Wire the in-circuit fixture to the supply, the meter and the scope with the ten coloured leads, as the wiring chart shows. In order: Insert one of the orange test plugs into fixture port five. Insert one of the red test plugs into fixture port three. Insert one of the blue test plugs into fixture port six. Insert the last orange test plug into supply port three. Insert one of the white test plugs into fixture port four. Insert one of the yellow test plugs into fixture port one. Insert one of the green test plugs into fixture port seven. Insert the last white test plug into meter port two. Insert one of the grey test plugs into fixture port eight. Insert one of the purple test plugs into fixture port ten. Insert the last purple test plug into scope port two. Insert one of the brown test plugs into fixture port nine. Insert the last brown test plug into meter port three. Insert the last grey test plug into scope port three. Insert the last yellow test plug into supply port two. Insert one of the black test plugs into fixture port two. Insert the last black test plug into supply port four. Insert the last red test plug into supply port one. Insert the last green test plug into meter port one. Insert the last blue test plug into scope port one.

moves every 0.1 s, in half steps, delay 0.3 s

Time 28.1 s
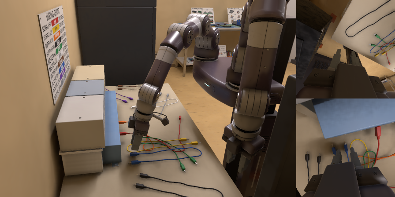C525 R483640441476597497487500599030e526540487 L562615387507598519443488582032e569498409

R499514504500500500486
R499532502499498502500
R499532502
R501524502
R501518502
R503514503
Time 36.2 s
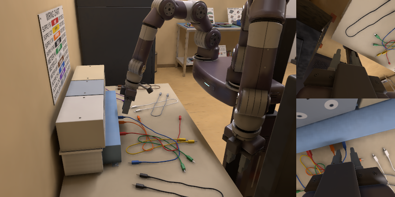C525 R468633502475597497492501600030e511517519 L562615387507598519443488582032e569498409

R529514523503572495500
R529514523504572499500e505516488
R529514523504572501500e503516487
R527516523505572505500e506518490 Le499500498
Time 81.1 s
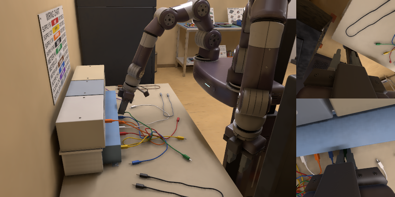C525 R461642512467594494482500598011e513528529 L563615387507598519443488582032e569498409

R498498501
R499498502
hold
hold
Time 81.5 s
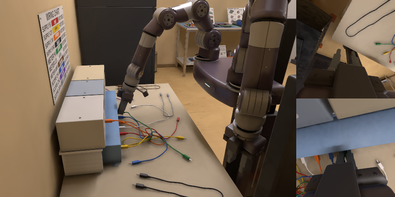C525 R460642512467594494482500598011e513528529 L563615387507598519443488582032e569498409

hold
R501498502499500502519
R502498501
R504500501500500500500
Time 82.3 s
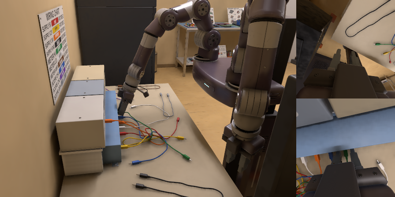C525 R461642512466594493482500598030e514529529 L562615387507598519443488582032e569498409

hold
R505492503
R509484504
R516474506502500491500
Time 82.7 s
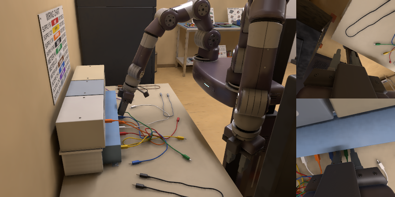C525 R461642512466594494482500598030e514529529 L562615387507598519443488582032e569498409

R521470509503498482500
R521476515503496481500
R519484522503494481500
R519488524503494482500
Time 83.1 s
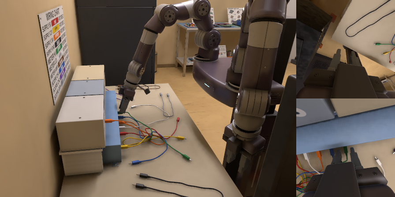C525 R463638513470595494482500598030e514524529 L562615387507598519443488582032e569498409

R521488523503494482500
R524488535503488481500
R531492558500478477500
R530496577495470483500
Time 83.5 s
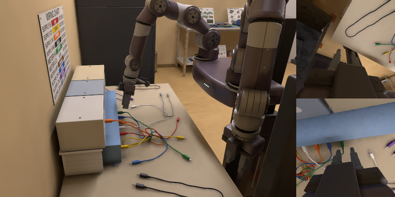C525 R467634517483598496478500598030e504515528 L562615387507598519443488582032e569498409

R526502586491468496500
R520506579491470511500
R513510561493476519500e508502552
R509512547496482522500
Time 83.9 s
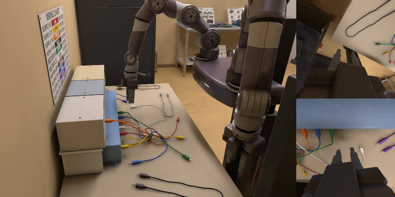C525 R473633532496599491459507591030e503512541 L562615387507598519443488582032e569498409

R507514540498486521500
R507518531496490522500
R508522523497492518500
R508520512499496511500
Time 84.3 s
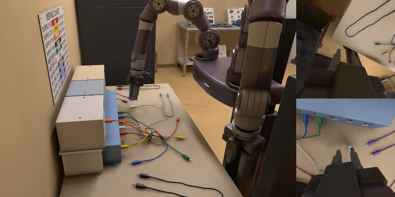C525 R475636542485598485447504584030e506513549 L562615388507598519443488582032e569498408

R504516505
R502508501
R502502501500500500500
hold
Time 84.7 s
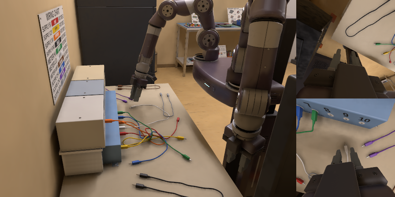C525 R476640546475595482442500582030e517521554 L562615388507598519443488582032e569498408

hold
hold
R502516499
R499532498
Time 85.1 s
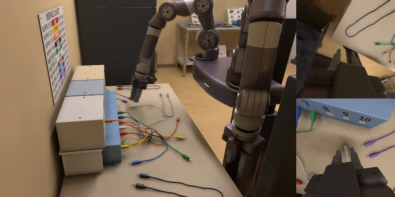C525 R476641546475595482442500582030e518522554 L562615388507598519443488582032e569498408

R500532500
R502526501e492524502
R501518502
R501514502
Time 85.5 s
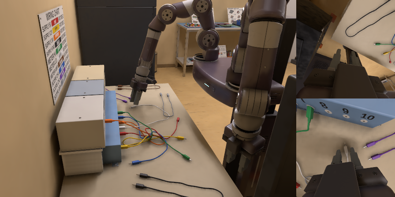C525 R476646545475595482442500582030e517527554 L562615388507598519443488582032e569498408

R502510501
R502506501
hold
R500500500
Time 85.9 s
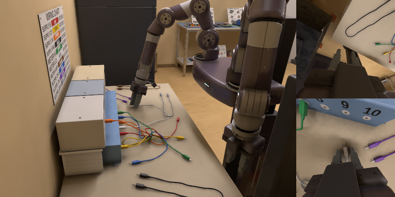C525 R476650545475595482442500582030e516531554 L562615388507598519443488582032e569498408

hold
R501498502500500500470
hold
hold
hold
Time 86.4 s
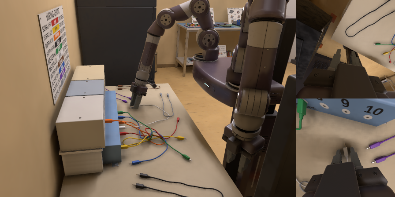C525 R476650545475595482442500582019e516531554 L562615388507598519443488582032e569498408

hold
hold
hold
hold
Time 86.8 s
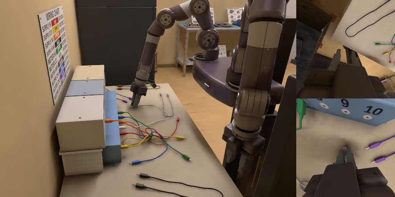C525 R476650545475595482442500582011e516531554 L562615388507598519443488582032e569498408

Re513506501 Le499500498
Re523510500 Le499500496
Re525512499 Le499500496
Re523512500 Le499500496
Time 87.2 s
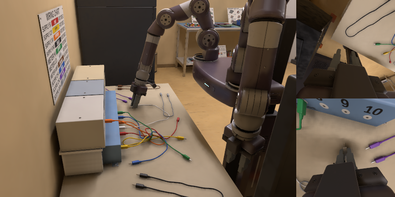C525 R475650545475595482442500582011e517531554 L562615388507598519443488582032e569498408

R502496501
R502488501e515496500
R502478499
R501460498
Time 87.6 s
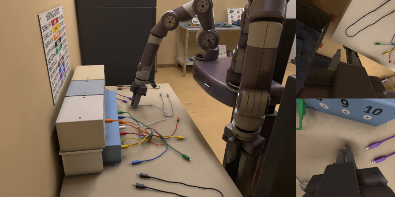C525 R475650545475595482442500582011e521533553 L562615388507598519443488582032e569498408

R500444492500502500500
R498430480500506500500
R497422466499510498500
R496418449498514499500
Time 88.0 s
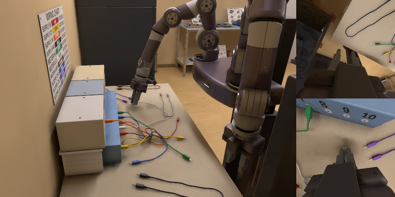C525 R475642545474595483443499582011e524526553 L562615388507598519443488582032e569498408

R495418437498516499500
R493418431499518498500
R492424434499518498500
R495452452499514498500
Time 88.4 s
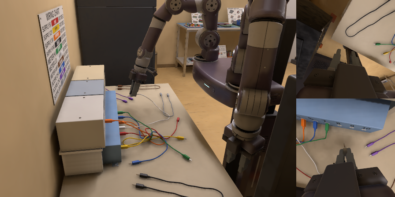C525 R474624534472595485452500588011e525510546 L562615388507598519443488582032e569498408

R497474468498508501500
R497482474498506501500
R497480476500506500500
R497482476500506500500
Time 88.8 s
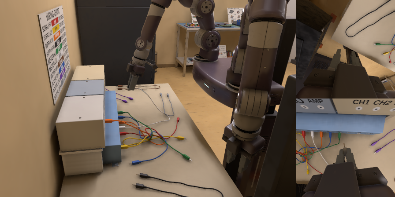C525 R473613523472595489461499592011e521497538 L562615387507598519443488582032e569498408

R495482474500506500500
R498486471500506500500
R499492467500508500500e499498475 Le501502502
R495494462500508500500e507506475
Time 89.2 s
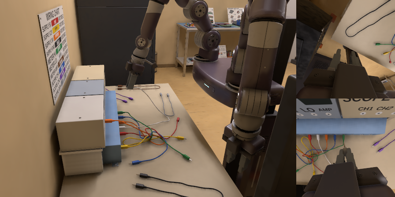C525 R472610518471595489465500594011e519494535 L562615387507598519443488582032e569498408

R496492464502510501500
R495490462501510502500
R495500454499510502500
R488510435498512501500
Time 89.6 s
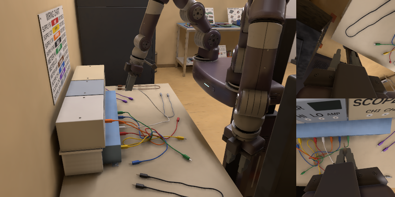C525 R471608510470595491470500596011e519493529 L562615387507598519443488582032e569498409

R479518427498514501500
R472524437498512501500
R465524458
R463520479499502502500
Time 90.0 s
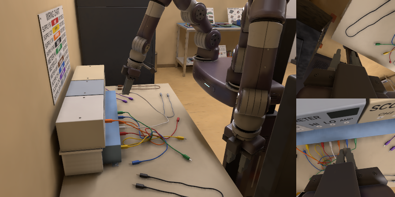C525 R468610497469595494479500598011e518498520 L562615387507598519443488582032e569498408

R467514493
R479504500
R490498501
R496498501
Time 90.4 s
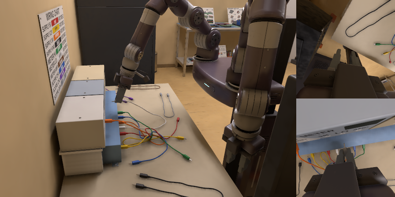C525 R460615490469595495482500598011e514505515 L562615387507598519443488582032e569498409

hold
hold
hold
hold
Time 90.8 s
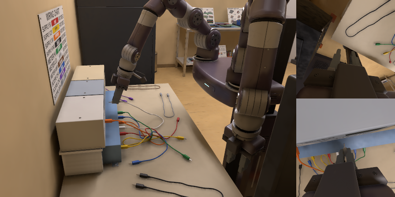C525 R458615490468595494482500598011e513506516 L562615387507598519443488582032e569498409

R495500504
R488500503499500502500
R486500502
R487498499
R487498499
R485498500
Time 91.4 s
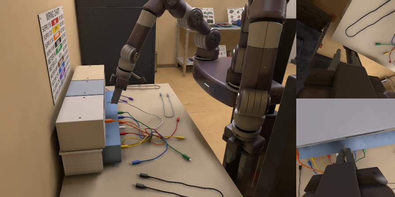C525 R457616490467594494482500598011e512507516 L562615387507598519443488582032e569498409

R485498500
R481496497
R477500498
R477500498
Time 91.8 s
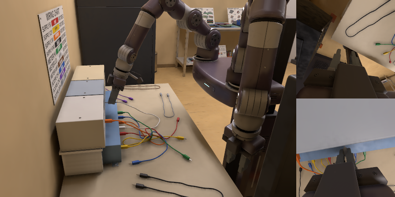C525 R454616489468594494482500598011e511508516 L562615387507598519443488582032e569498409

R477500498
R475500499
R481500499499500504500
hold
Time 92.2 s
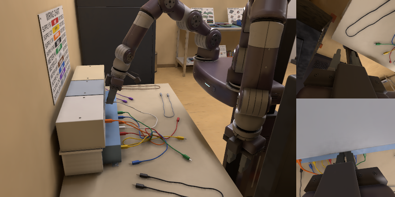C525 R451616489468595494482500598011e509510516 L563615387507598519443488582032e569498409

R490500501
R496500501
R499500502
hold
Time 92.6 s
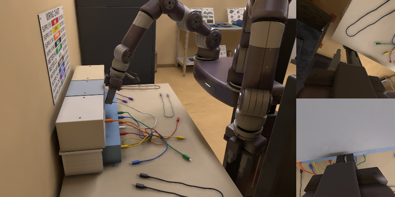C525 R451616489469595495482500598011e509511516 L563615388507598519443488582032e569498409

hold
R501498502500500500519
R504498501
hold
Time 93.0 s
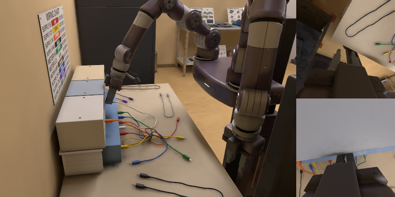C525 R451616489467594494482500598011e510510516 L562615387507598519443488582032e569498409

hold
hold
hold
hold
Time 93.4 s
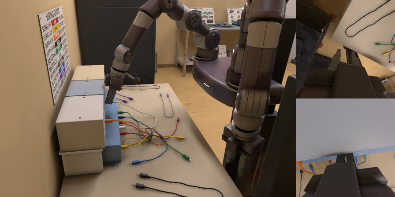C525 R451616489467594494482500598030e510509516 L562615387507598519443488582032e569498409

hold
R505494503
R514486504
R525478514500504500500
R534474526498510499500
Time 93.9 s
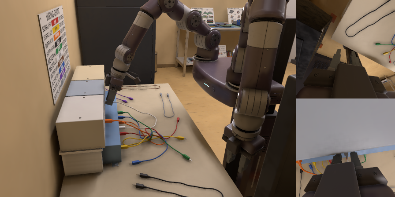C525 R452616489467594494482500598030e510509516 L562615387507598519443488582032e569498409

R544476544497518497500
R553482564498526492500
R561490583497536490500
R563496597497542490500
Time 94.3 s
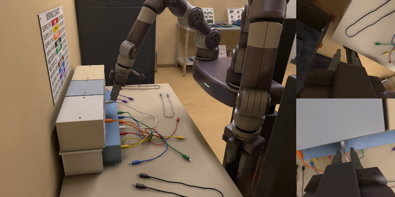C525 R459611494468594495489501599030e515502519 L562615387507598519443488582032e569498409

R564500600500546492500
R564500600500546492500
R564500602500546492500
R564502602500548492500e512478542
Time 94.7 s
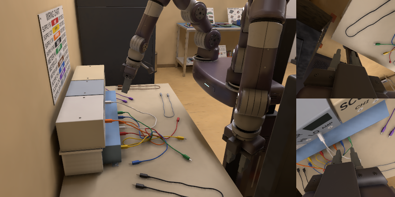C525 R472609512473596502519503598030e520494527 L562615388507598519443488582032e569498408

R558508604500548494500e506486544
R551514606503546495500e500496544
R543524608505548496500
R534530607503548497500
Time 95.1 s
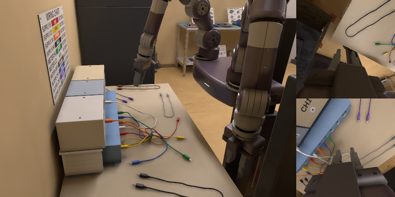C525 R485610534480597509551503586030e523490536 L562615387507598519443488582032e569498408

R532536607504546499500
R532538605506546500500
R541540601508548500500
R551540594508548500500
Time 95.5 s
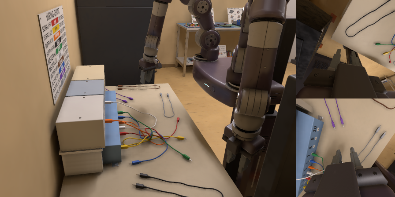C525 R493616556486598516577500563030e522494548 L562615387507598519443488582032e569498408

R564540586507546502500
R571540582509544504500
R565542567509538504500
R555548553507532504500
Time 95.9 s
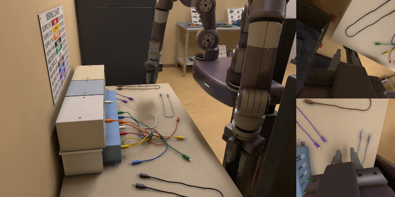C525 R503625576493597524594498533030e525503558 L562615388507598519443488582032e569498408

R539548537505522503500
R523542523504514501500
R512532511
R503520503
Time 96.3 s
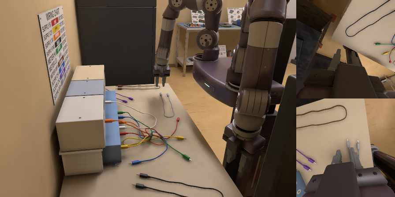C525 R515635587497596529599500510030e532513564 L562615388507598519443488582032e569498409

R501510502
hold
hold
hold
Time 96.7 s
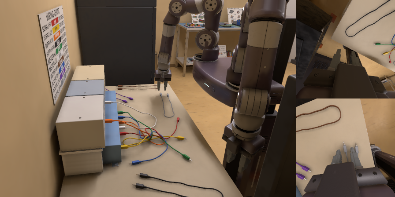C525 R516641589498595531600500507030e532519565 L562615388507598519443488582032e569498409

hold
hold
R500500500
hold
R500500500
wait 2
R497516503500496500500
R495532505501494502500
R497532505501496502500
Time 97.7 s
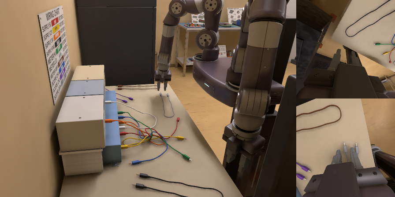C525 R516641589498595531600500507030e532519564 L562615388507598519443488582032e569498409

R501524502
R502520501e493518504
R501514502e489510505
R500510500
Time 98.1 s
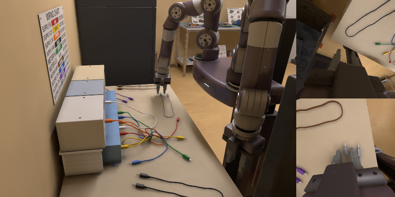C525 R515647589497595531600500510030e532525565 L562615388507598519443488582032e569498409

R500508500
hold
hold
hold
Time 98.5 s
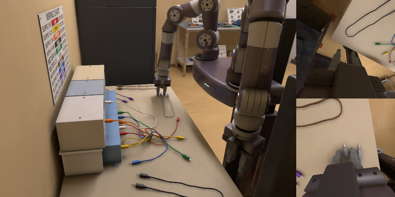C525 R515650589497595531599500510030e531528565 L562615388507598519443488582032e569498409

R501500502500500500470
hold
hold
hold
hold
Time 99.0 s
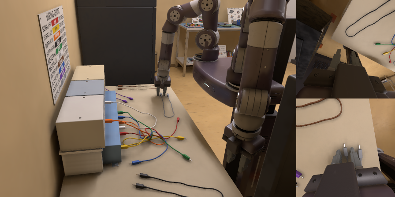C525 R515650589497595531599500510011e531528566 L562615388507598519443488582032e569498409

hold
R500492500
R500482500
R500468500500498500500
R499458496498494499500
R491454482497486497500
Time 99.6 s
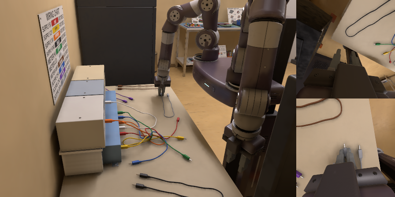C525 R515649589497595531599500510011e531526565 L562615388507598519443488582032e569498409

R480454466497476497500
R466462447493460496500
R456470431490446494500
R448478419492438494500
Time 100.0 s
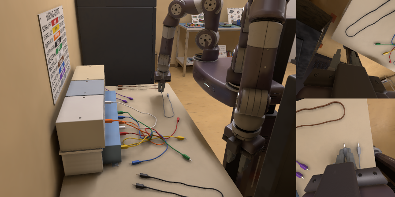C525 R514640586495595530598500518011e531517563 L562615388507598519443488582032e569498409

R443484410491432496500
R443488408491430498500
R442492406494428500500
R442498406495428504500
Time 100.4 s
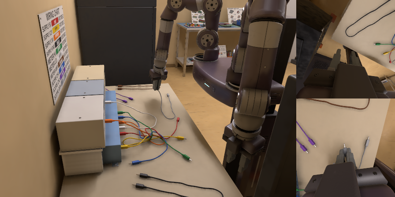C525 R505634573489597523587498550011e528511557 L562615388507598519443488582032e569498409

R442504406495428505500
R443508408498428507500
R445512409498432509500
R444516418501440510500
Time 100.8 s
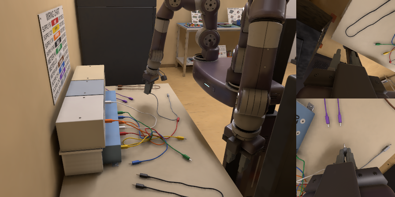C525 R491633551479597510544500590011e523511546 L562615388507598519443488582032e569498409

R443518431501448510500
R445522447500462508500
R450522464500476506500
R457518479499488504500
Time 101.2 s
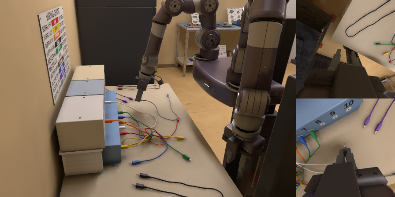C525 R479636533472596499498500600011e520518539 L562615387507598519443488582032e569498409

R466514491
R478506496
R487500499
R496498501
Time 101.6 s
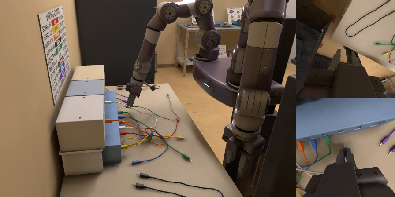C525 R469641526469595495483500599011e515523536 L562615387507598519443488582032e569498409

hold
hold
hold
hold
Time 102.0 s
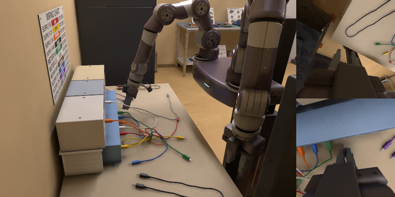C525 R466642525469595495483500599011e512524536 L562615387507598519443488582032e569498409

R496500501499498502500
R492498500499498504500
R490498501
R487498499
R485498498
R485498498
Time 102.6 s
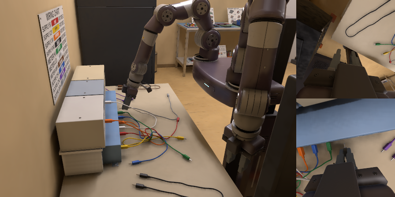C525 R464642525467594494482500598011e513525536 L562615387507598519443488582032e569498409

R485498498
R483498499
R481498497
R479498498499500502500
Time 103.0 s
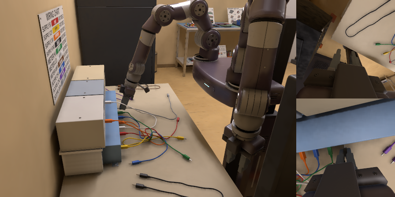C525 R461642525468594494482500598011e509525535 L562615387507598519443488582032e569498409

R476498496
R474498497
hold
hold
